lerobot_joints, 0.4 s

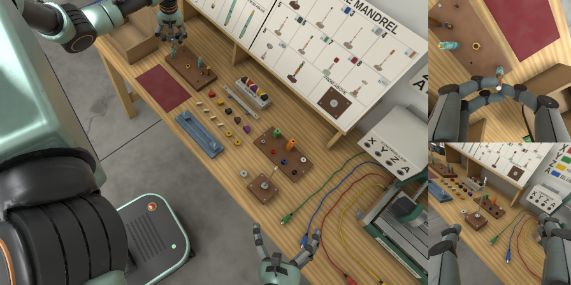R joints -41 58 102 -14 25 119, 408 -351 194, 75 55 -36, 66 -65 39, 126, tips 0 -75 146, 12 74 147, -12 74 147. L joints 20 24 71 21 -92 -36, 512 431 108, 0 4 -100, -88 47 2, 0, tips 0 8 131, 12 -10 132, -12 1 128. Torso joints 931. Base. Camera 170 -336 927, 27 35 -90, 84 -54 4
{"right_j1.pos": -41.1, "right_j2.pos": 57.9, "right_j3.pos": 101.9, "right_j4.pos": -14.4, "right_j5.pos": 24.6, "right_j6.pos": 119.0, "right_grip.pos": 100, "right_thumb_x.pos": 0.0, "right_thumb_y.pos": -74.9, "right_thumb_z.pos": 145.6, "right_index_x.pos": 11.5, "right_index_y.pos": 73.6, "right_index_z.pos": 146.7, "right_middle_x.pos": -11.5, "right_middle_y.pos": 73.6, "right_middle_z.pos": 146.7, "left_j1.pos": 20.2, "left_j2.pos": 24.2, "left_j3.pos": 70.6, "left_j4.pos": 20.6, "left_j5.pos": -92.2, "left_j6.pos": -36.2, "left_grip.pos": 0, "left_thumb_x.pos": 0.0, "left_thumb_y.pos": 8.5, "left_thumb_z.pos": 131.0, "left_index_x.pos": 11.5, "left_index_y.pos": -10.4, "left_index_z.pos": 131.7, "left_middle_x.pos": -11.5, "left_middle_y.pos": 0.8, "left_middle_z.pos": 128.1, "t1.pos": 931.3, "forward.pos": 0.0, "left.pos": 0.0, "turn_left.pos": 0.0}

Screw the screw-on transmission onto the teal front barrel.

{"right_j1.pos": -41.2, "right_j2.pos": 57.9, "right_j3.pos": 101.9, "right_j4.pos": -14.1, "right_j5.pos": 24.7, "right_j6.pos": 118.8, "right_grip.pos": 100, "right_thumb_x.pos": 0.0, "right_thumb_y.pos": -74.9, "right_thumb_z.pos": 145.6, "right_index_x.pos": 11.5, "right_index_y.pos": 73.6, "right_index_z.pos": 146.8, "right_middle_x.pos": -11.5, "right_middle_y.pos": 73.6, "right_middle_z.pos": 146.8, "left_j1.pos": 19.9, "left_j2.pos": 24.4, "left_j3.pos": 71.9, "left_j4.pos": 20.8, "left_j5.pos": -93.1, "left_j6.pos": -35.7, "left_grip.pos": 0, "left_thumb_x.pos": 0.0, "left_thumb_y.pos": -5.5, "left_thumb_z.pos": 122.0, "left_index_x.pos": 11.5, "left_index_y.pos": 9.6, "left_index_z.pos": 117.6, "left_middle_x.pos": -11.5, "left_middle_y.pos": 6.1, "left_middle_z.pos": 123.4, "t1.pos": 931.3, "forward.pos": -0.2, "left.pos": 0.2, "turn_left.pos": 0.0}
